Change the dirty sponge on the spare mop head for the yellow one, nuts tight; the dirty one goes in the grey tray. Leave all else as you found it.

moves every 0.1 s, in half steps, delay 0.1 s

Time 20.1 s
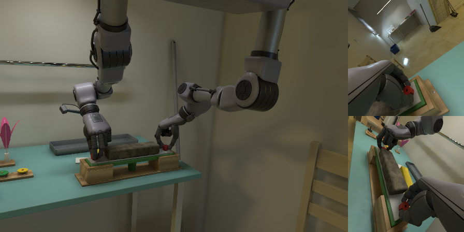C511 R497582519494600507402493519017t515532624i522563625m505563625r489540564l473538558e556517443 L437582482508600498434506575017t515470624i522437625m505438625r489460564l473462558e456496447

R500500502500388500500i498475489m500477488r500500497l500500498 L502500498502390498500t508454473i498528487m500523488r500500497l500500498
R498500502498388500500t506542476i498476490m500478489r500500497l500500498 L502500498502390498500t508457475i498527488m500522488r500500497l500500498
R498500502498388500500t506539479i498478491m500480490r500500497l500500498 L503500496500390498500t508460479i498524490m500520490r500500497l500500498
R498500500498388500500t505536482i498480492m500482491l500501498 L502500498500390498500t508464483i498521492m500517492r500499497l500499498
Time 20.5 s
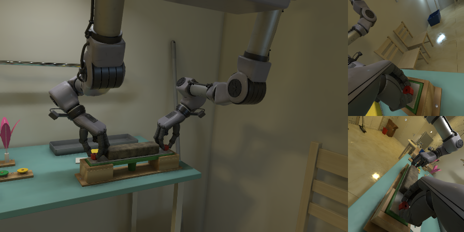C511 R497582520491600501418494444016t515532624i522563625m505563625r489540560l473538555e552515466 L437582482506600505400506506016t512469624i522438625m505438625r489460561l473462555e456509427

R498500500498386498500t504533485i498481493m500484492r500501497l500501498 L504502501500388500500t509469486i498518493m500516493r500499497l500499498
R496500499500388498500t503531486i499482494l500501498 L504502501500390500500t508472489i499517494m500514494l500499498
R496500499500388498500t503530487i499483494m500485493l500501498 L504502501500388502500t507475490i499516494m500513494r500499498l500499498
R496500497500390498500t502529488r500501499 L504502501500390502500t505476491i499515495m500511495
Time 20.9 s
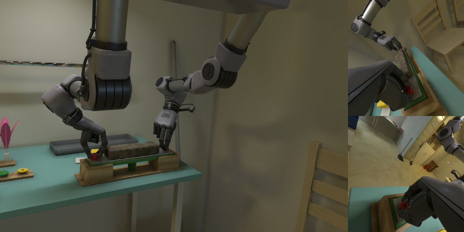C511 R497582520493600494486493401017t516532624i522563625m505563625r488541557l473539553e533505483 L437582482502600508428507431017t515469624i522437626m505438625r488459557l473461553e466517404

R498500498500396498500t502528488i499484494m500486494r500502499l500501499 L502502500502398502500t504477492i499514495m500510496r500498499l500499499
R498500498500432498500 L502500500502436502500t504474490i499516494m500511495
Rt502530488i499484494 Lt504471488i499517493m500512494
Rt503532486i499483494m500485493 Lt505469487i498518493m500513493
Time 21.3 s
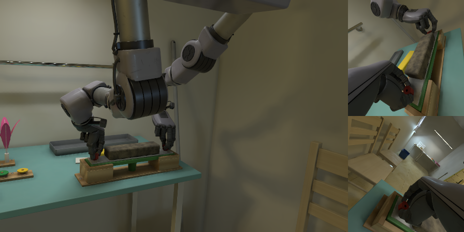C511 R497582520498600491551493414017t516531624i522563625m505562625r488543556l472540551e518495488 L438582482497600508487507401017t515470624i522437626m505438625r488457556l472460551e484516396

Rt503534485i498481493m500483492 Lt505467486i498519493m500514493
Rt502527489i499486495m500487494 L500500500t504474490i499515495m500511495
Rt500509498i500495499m500496499 Lt501491498i500505499m500504499
R500498500t500499500i500501500m500501500 Lt500501500i500499500m500499500
R500496500500502500500 L500496500500502500500
